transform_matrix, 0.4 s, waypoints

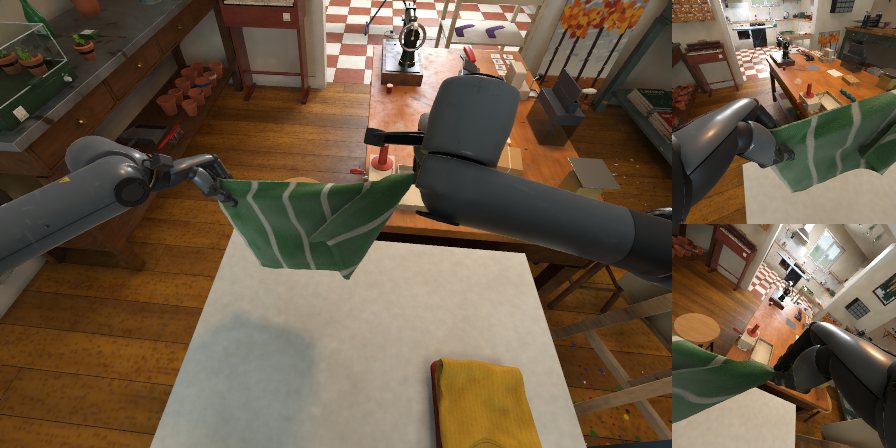R 515 -142 1219, 14 -4 -99, 96 -24 15, 0, tips 14 36 124, 24 51 125, 6 53 125, -13 48 121. L 558 207 1106, -10 -54 -83, -99 14 2, 0, tips 16 -36 125, 24 -51 125, 6 -54 127, -13 -47 121. Base. Head 0 52. Camera 126 0 1567, 62 0 -79, 0 -100 0
right matrix: 0.239 0.961 0.141 0.515 0.971 -0.235 -0.041 -0.142 -0.006 0.147 -0.989 1.219; gripper: 0.000; thumb: 0.014 0.036 0.124; index: 0.024 0.051 0.125; middle: 0.006 0.053 0.125; ring: -0.013 0.048 0.121
left matrix: -0.103 -0.990 -0.096 0.558 -0.829 0.139 -0.542 0.207 0.550 0.024 -0.835 1.106; gripper: 0.000; thumb: 0.016 -0.036 0.125; index: 0.024 -0.051 0.125; middle: 0.006 -0.054 0.127; ring: -0.013 -0.047 0.121
base: 0.000 0.000 0.000
head: -0.001 0.906

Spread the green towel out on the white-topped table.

right matrix: 0.394 0.910 0.127 0.512 0.919 -0.389 -0.069 -0.134 -0.013 0.143 -0.990 1.173; thumb: 0.019 0.056 0.118; index: 0.023 0.039 0.120; middle: 0.006 0.047 0.122; ring: -0.012 0.048 0.121
left matrix: -0.101 -0.993 -0.066 0.555 -0.898 0.119 -0.424 0.232 0.429 0.016 -0.903 1.120; thumb: 0.018 -0.057 0.118; index: 0.023 -0.040 0.121; middle: 0.006 -0.045 0.122; ring: -0.012 -0.047 0.121
base: 0.000 0.000 -0.001
head: 0.001 0.906
